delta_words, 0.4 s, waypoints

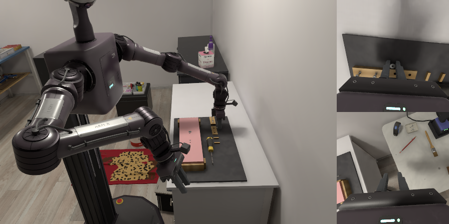R 8 640 610, 43 89 -15, -33 0 -94, 26. L 241 842 1258, 0 100 0, -3 0 -100, 15. Base. Camera 863, -4 50 87, 100 7 0

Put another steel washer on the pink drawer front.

R right 0 tipaway 0 L up 11 close 4 B500500500
